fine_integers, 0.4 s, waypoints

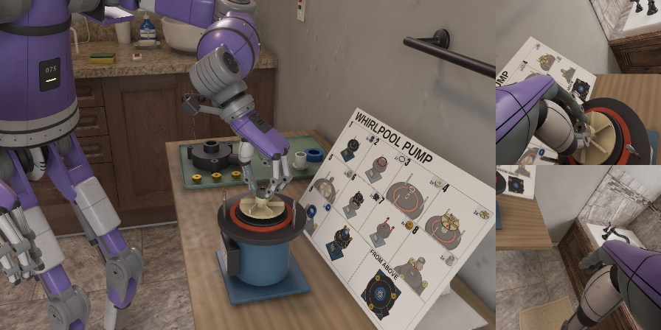R 391 -344 221, 0 0 -100, 100 0 0, 96, tips 15 -12 123, 21 106 124, 4 106 125, -13 107 122. L 577 25 197, 0 0 -100, -100 -6 0, 14, tips 17 -32 123, 24 -60 124, 6 -61 124, -10 -40 60. Base. Camera 921 -576 596, -47 76 -45, 85 53 1
39113,-34435,22142,-22206,-22212,-17,9600,1495,-1202,12307,2109,10564,12424,396,10632,12533,-1253,10668,12163,57662,2480,19739,-22868,21540,77,1391,1741,-3174,12337,2378,-6021,12430,594,-6110,12381,-992,-4032,5981,0,0,0

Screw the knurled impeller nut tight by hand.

39141,-34446,22170,-22211,-22218,-5,9600,1492,-1200,12307,2112,10562,12425,393,10631,12533,-1256,10666,12164,57634,2623,19646,-12994,28650,36,9,1549,-4942,11737,2218,-5147,12168,611,-5401,12117,-992,-4132,5681,21,12,3
